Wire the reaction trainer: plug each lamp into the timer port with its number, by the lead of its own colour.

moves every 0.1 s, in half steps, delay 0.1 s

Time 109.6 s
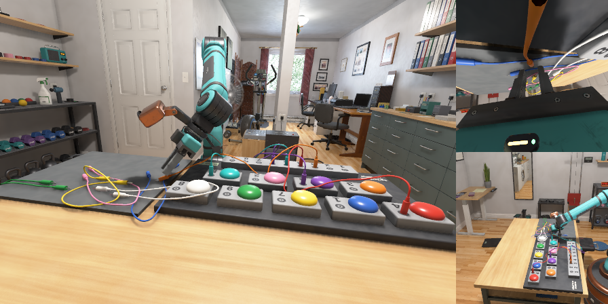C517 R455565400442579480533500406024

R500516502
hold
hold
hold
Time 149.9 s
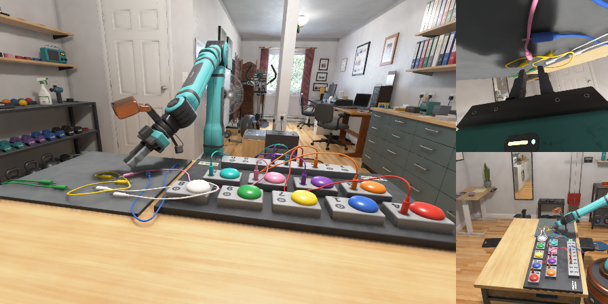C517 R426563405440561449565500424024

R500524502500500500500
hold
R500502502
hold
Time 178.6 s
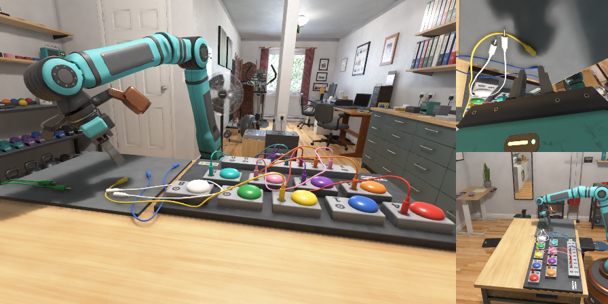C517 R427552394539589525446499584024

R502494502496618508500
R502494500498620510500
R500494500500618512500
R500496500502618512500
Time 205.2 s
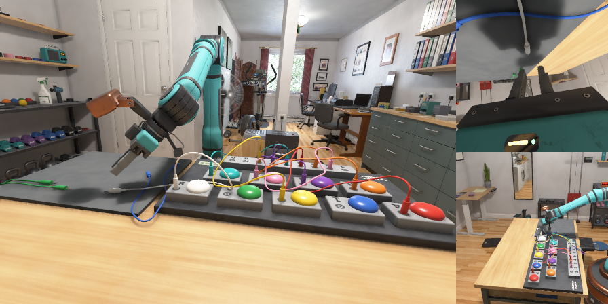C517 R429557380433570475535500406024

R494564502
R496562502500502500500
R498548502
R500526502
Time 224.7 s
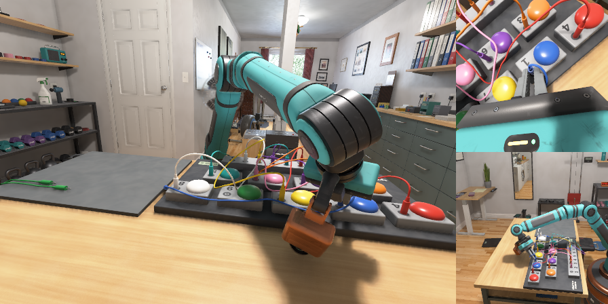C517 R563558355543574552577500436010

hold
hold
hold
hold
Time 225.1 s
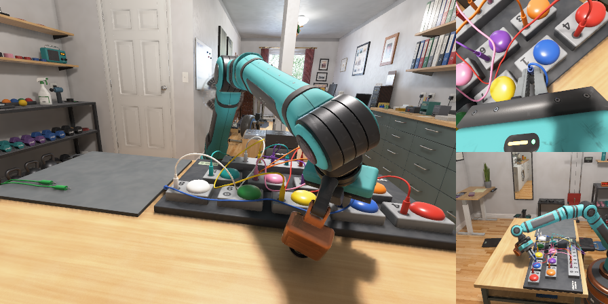C517 R563558355544573552577499436010

R500506502
R500496502
hold
R498494502
hold
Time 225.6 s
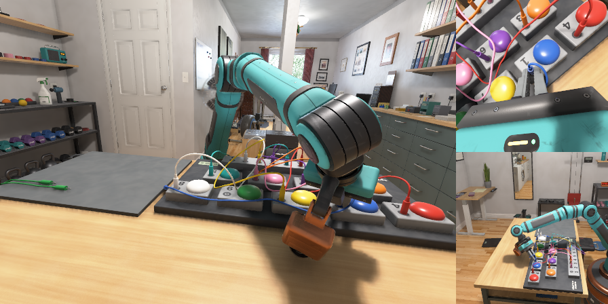C517 R563558355543574552577500437010

hold
R498496502498500500514
R498496500
R494488494
R490474488
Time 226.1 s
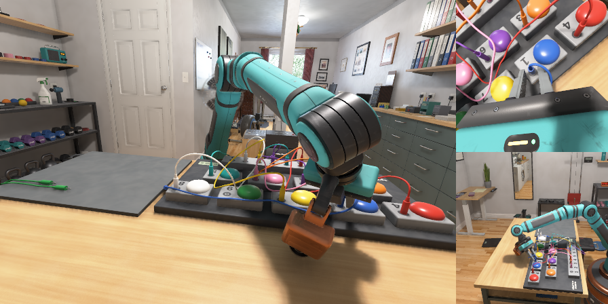C517 R562558355543574552577500436024

R483444483
R477412483500502500500
R464384493496512504500
R446372510494526508500
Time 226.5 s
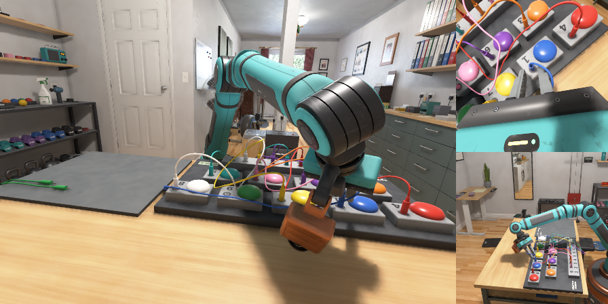C517 R560549352543575551577500436024

R413394529490544516500
R383430542489560522500
R365468546489570528500
R361486548489578532500
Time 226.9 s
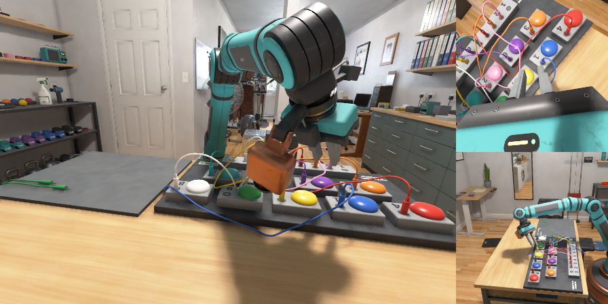C517 R545533356546581535557503418024

R363494546493582536500
R363496546497586540500
R363496546503588540500
R365498546509588542500
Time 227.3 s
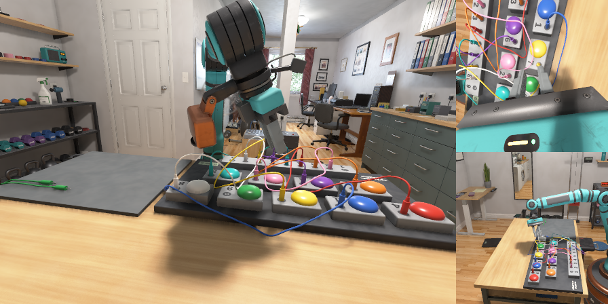C517 R522532364540591511512507401024

R365498546515590540500
R363498546519588537500
R359496546523588533500
R357498548527584529500
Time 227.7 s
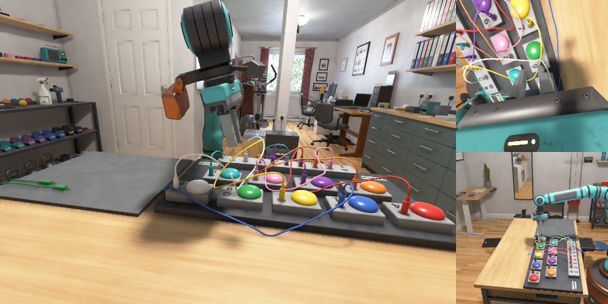C517 R499532371523597503459513410024

R353502549529580525500
R351512551531572519500
R357542548526560515500
R371574544522548509500
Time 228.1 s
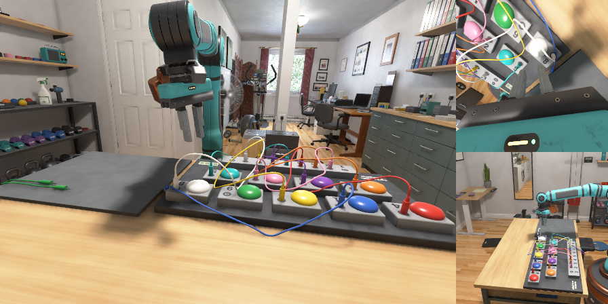C517 R475533379513599511421517441024

R403600533514530506500
R437608522
R466588513
R484562508
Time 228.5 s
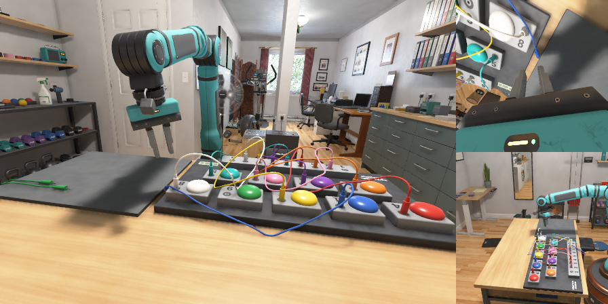C517 R459549384513598517412519457024

R494530504
hold
hold
R500498502
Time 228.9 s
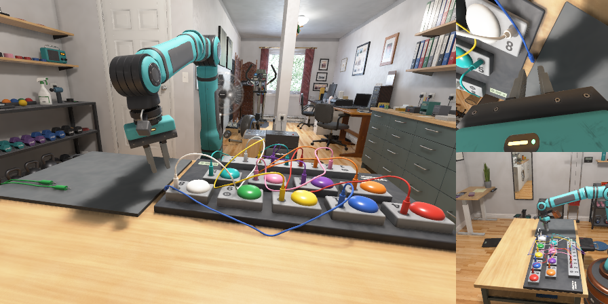C517 R458555385512598517412518457024

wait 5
R500506498502496498500
R502516494506490494500
R506530492514476486500
R508538494521462479500
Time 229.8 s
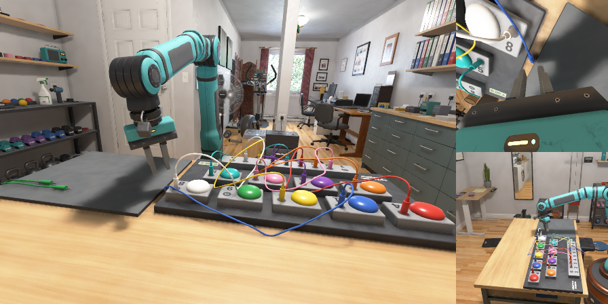C517 R458557384513597519414521454024

R510544500523460477500
R508546508519466479500
R508540512512478488500
R506530514506490494500
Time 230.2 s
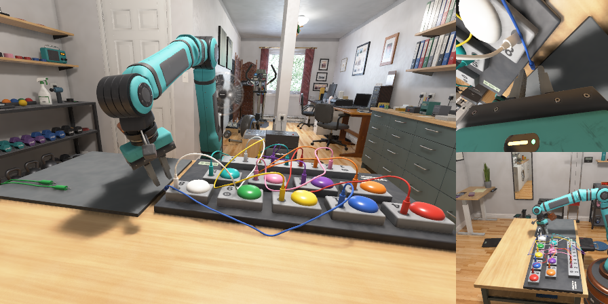C517 R460564384519592534429537441024

R504518508
R502508504500500500476
R500502502500500500500
hold
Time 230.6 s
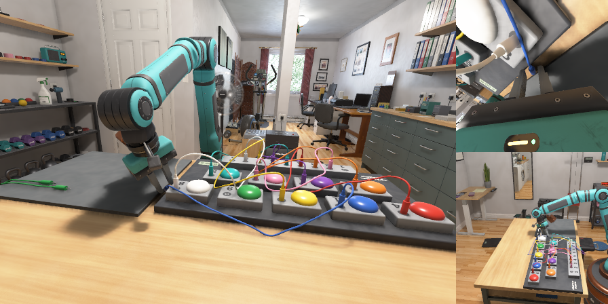C517 R460568385520591536431539439011

hold
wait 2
R500486498
R500468494
R502436484498500498500
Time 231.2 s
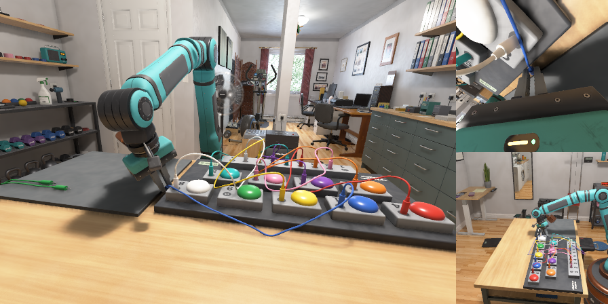C517 R460567385520591536431539439010

R503408474
R505376462494492494500
R506358448490482494500
R508358428488464492500
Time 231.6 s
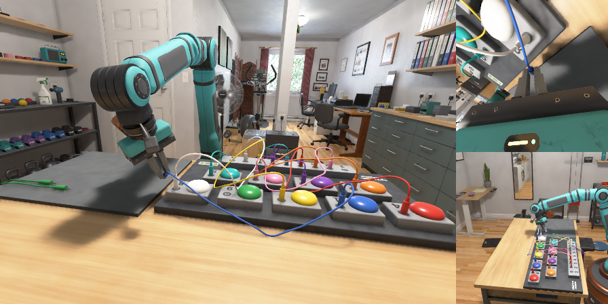C517 R461552380520591535433539437010

R515374409488448494500
R541412397488434494500
R571448396488426494500
R605474413488418492500
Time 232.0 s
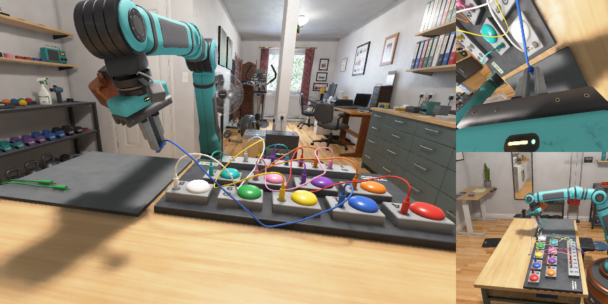C517 R464532365513593534456536418010

R624488432488414490500
R635494454490412488500
R635496466490410486500
R633498472492408484500
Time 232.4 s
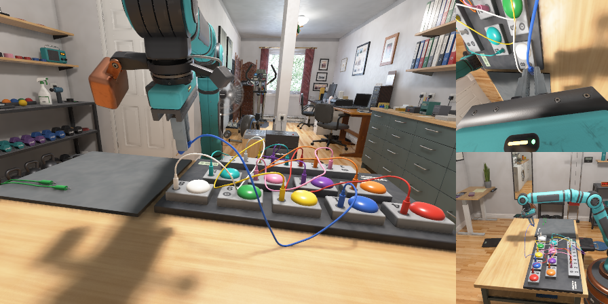C517 R485530353501595532503531405010

R631498474494406484500
R629498478495406482500
R629498480499404482500
R628498490501404482500
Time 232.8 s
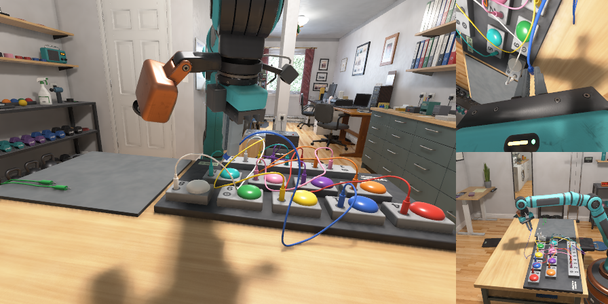C517 R507530348494596527556526421010

R628498500503402482500
R626498512506402484500
R625496524508402484500
R621496538512404486500
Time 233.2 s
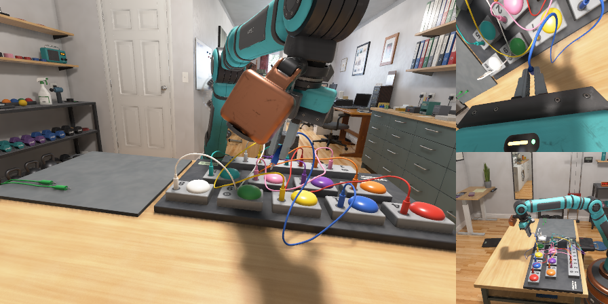C517 R529530348488596524592520466010

R618496550514404488500
R612498563514404490500
R606496575516404492500
R603496585516406494500
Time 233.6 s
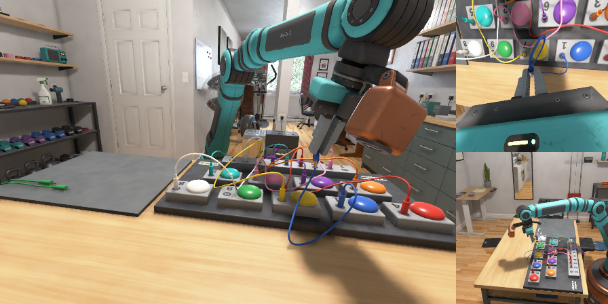C517 R549531356481595523596514523010

R599496593516408496500
R597498597516410498500
R597496601516412500500
R599496603514414504500
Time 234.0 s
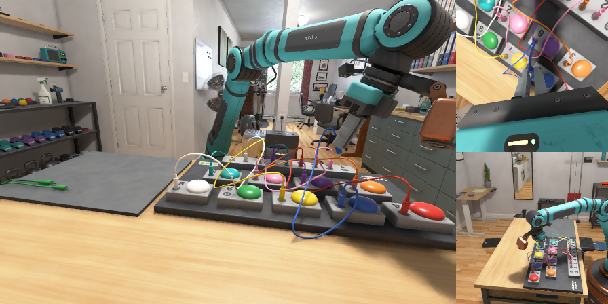C517 R566530371471594518570508571010

R603498607514418506500
R605502611512424506500
R607512611512432510500
R599534601513444524500
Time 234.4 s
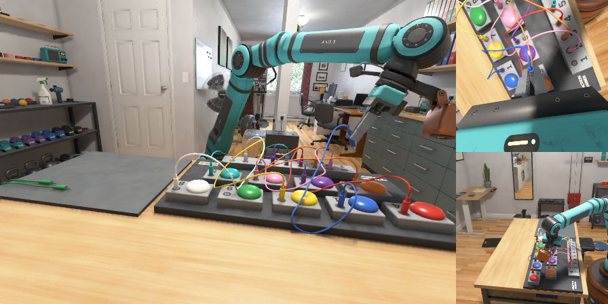C517 R584531389461592509529503596010

R587560589511456540500
R564580566507472546500
R543584547505486542500
R523568529503496528500
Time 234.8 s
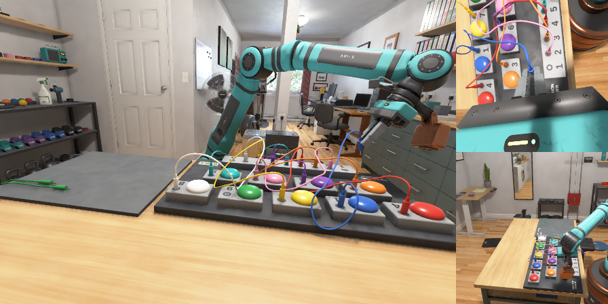C517 R598541402441581502504500600010

R510550516500500516500
R504526508
hold
hold
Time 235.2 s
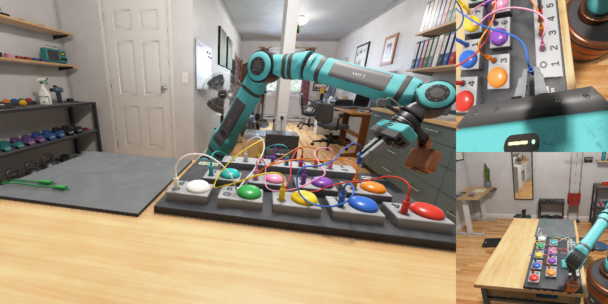C517 R600550405433574502503500600010

hold
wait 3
R490498514500500502500
R481500527500500504500
R473500539
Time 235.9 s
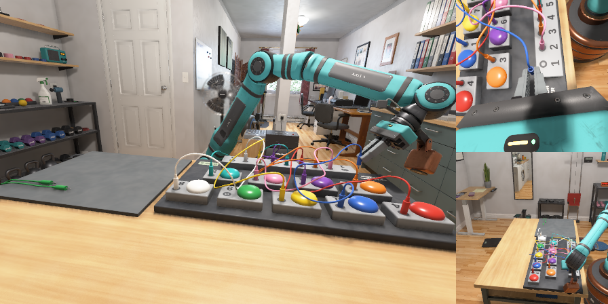C517 R600550406433574502503500600010

R471502541500500504500
R477508533
R487512520
R494514510
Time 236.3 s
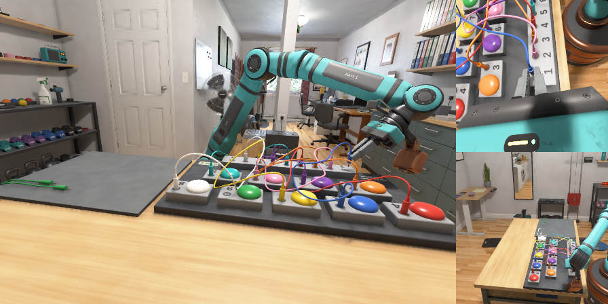C517 R595551412431573502503500600010

R498514506
R498514504
R500512502
hold
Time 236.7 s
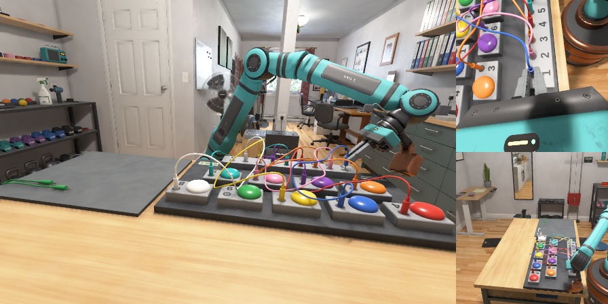C517 R595554412431572502503500600010

R500506502
hold
hold
hold
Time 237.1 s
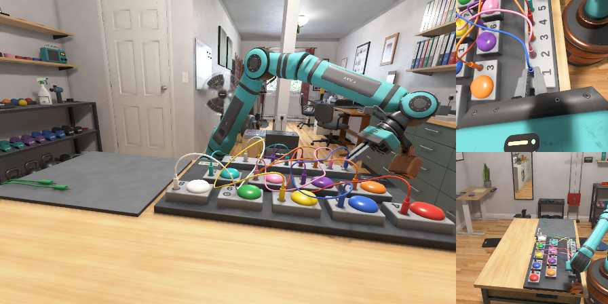C517 R595555412431572502503500600010

hold
R498504504
R498512504
R498518504
R498520504
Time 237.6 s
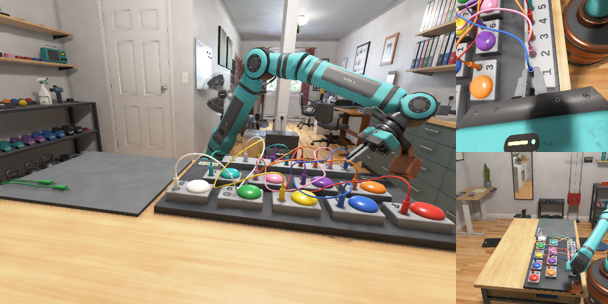C517 R595556412431572502503500600010

R498522504
R496520504
hold
hold
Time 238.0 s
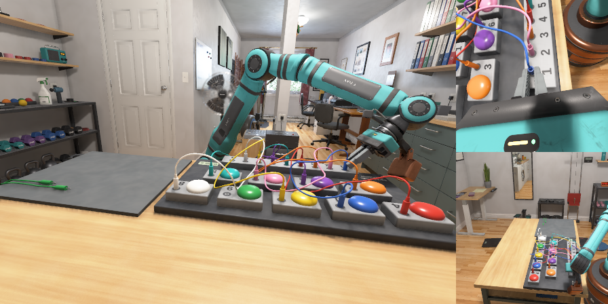C517 R595558412430572502503500600010

R498514502
hold
hold
R498506504
R500500504500500498510
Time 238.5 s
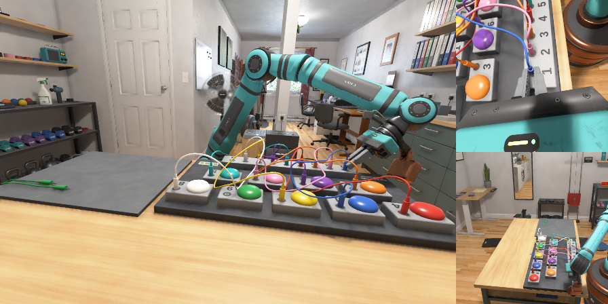C517 R595558412430571502503500600010

R500498504500500498506
hold
hold
R496490502
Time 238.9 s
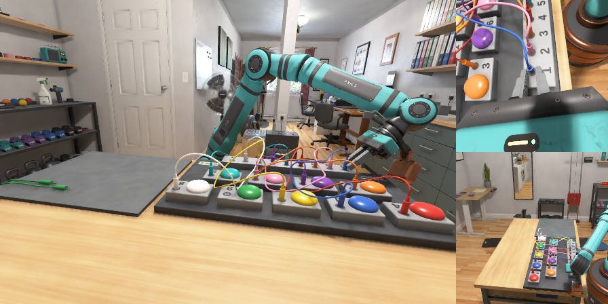C517 R595558412430572502503500600016

R492474502
R488456502
R484452502
R486462502
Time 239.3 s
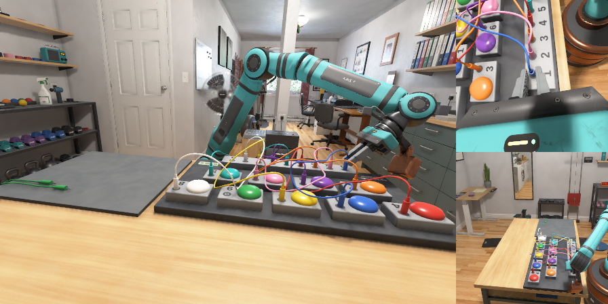C517 R594553412431572502503500600016

hold
hold
hold
R498498502500500500484
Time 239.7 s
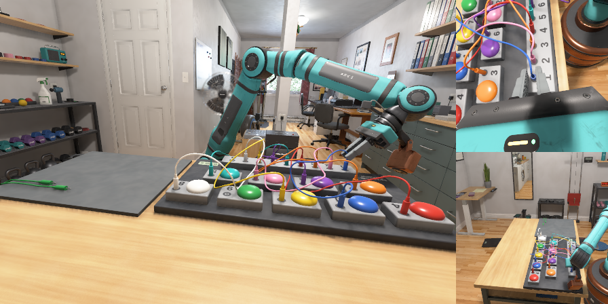C517 R593551412431572502503500600016

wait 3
R500500502
R498506502
R498514502
R498522502
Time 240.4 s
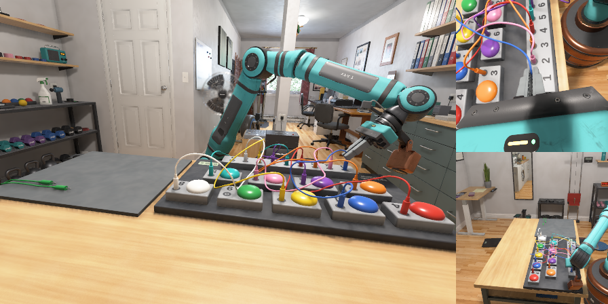C517 R593551412431572502503500600005

R496530502
R496536502
R494536502
hold
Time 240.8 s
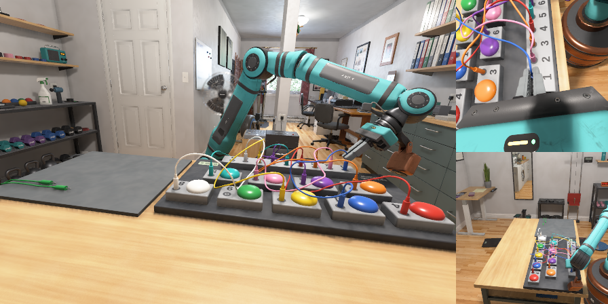C517 R593553412430571502503500600006

hold
R496512504
R498498504
R498496504
hold
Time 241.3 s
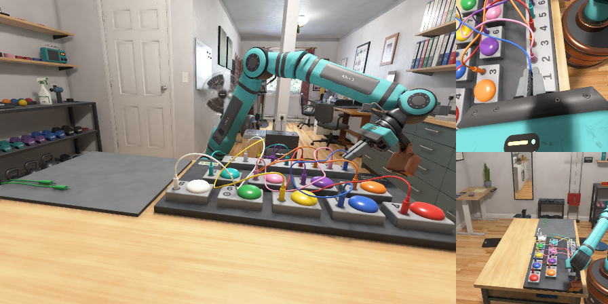C517 R593553412430572502503500600006

R498494504
hold
hold
R498496504500500500518
R500496504
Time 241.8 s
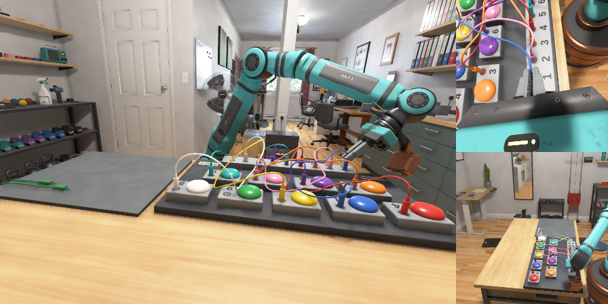C517 R593553412431572502503500600007

R508490502
R518478501
R526448501
R526420501
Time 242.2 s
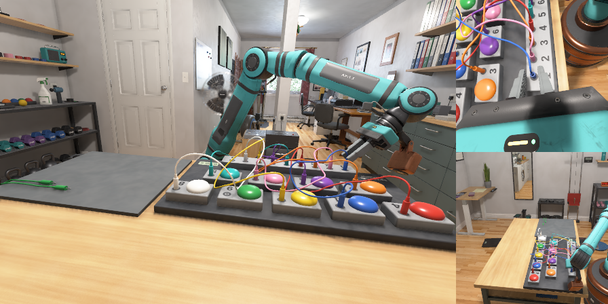C517 R595551412431572502503500600024

R500390500500502496500
R464380497500502490500
R410400493500502484500
R370434490499500480500
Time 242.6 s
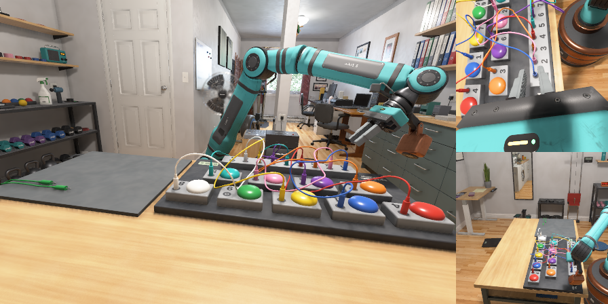C517 R594534412433574503504499600024

R344470487497502478500
R335488485497502474500
R333496485497502472500
R335498485499502470500
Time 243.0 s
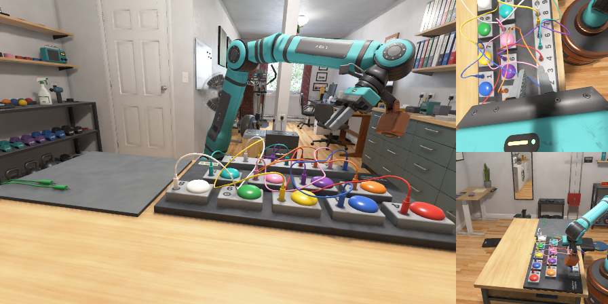C517 R569528409444583503505500600024

R336500487497502468500
R338500487497502466500
R338500487497502464500
R340498487497502464500
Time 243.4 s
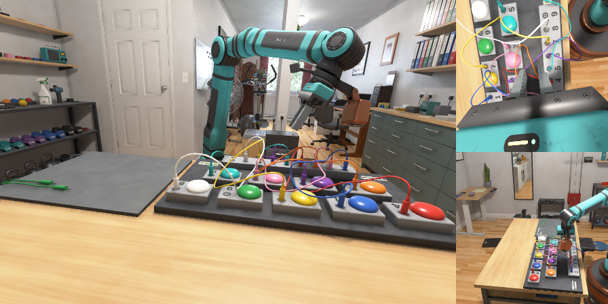C517 R541529406461592503506499600024

R340500487497502462500
R340500487497502462500
R339500485497502460500
R341498485497502460500
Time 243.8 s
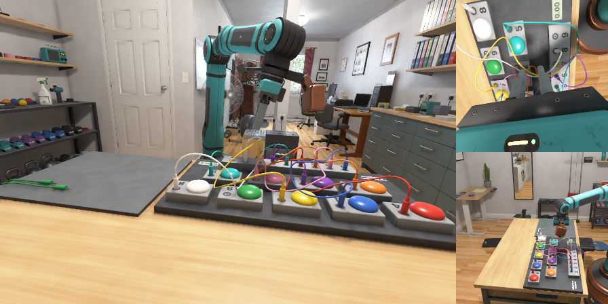C517 R514529404483598502507499600024

R341498485495504460500
R342498487495504462500
R340500487495504462500
R340500487495502462500
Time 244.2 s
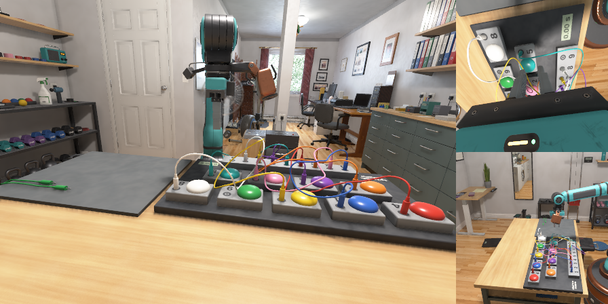C517 R487529401507600500509500600024

R339500485497502460500
R339502485497502460500
R339502485497504462500
R339502485495504462500
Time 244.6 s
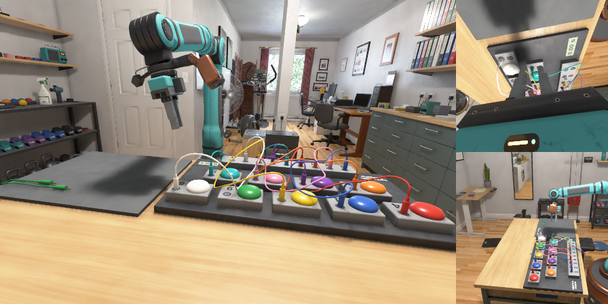C517 R460530398530595497510500600024

R340500487495502464500
R340500487497502464500
R338500487497502466500
R337500485497502466500
